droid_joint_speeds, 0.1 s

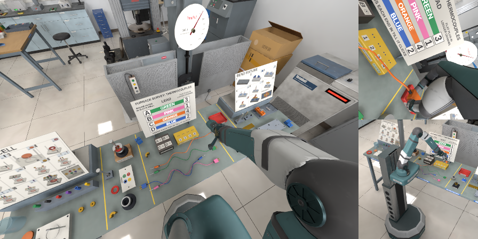R joints -63 25 121 -8 -35, 311 478 214, 39 0 -92, -1 100 0, 9, tips 15 30 124, 15 64 125, 7 45 63. Torso joints 707. Base. Head 65 55. Camera -30 238 848, 24 52 -82, 91 -42 0

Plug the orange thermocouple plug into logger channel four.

[0.00, -0.04, -0.01, 0.05, 0.00, 1.00, 0.000, -0.048, 0.009, -0.006, 0.039, 0.019, 0.000, 0.009, -0.010, 0.000, 0.000, 0.000, 0.00, 0.00, 0.00]
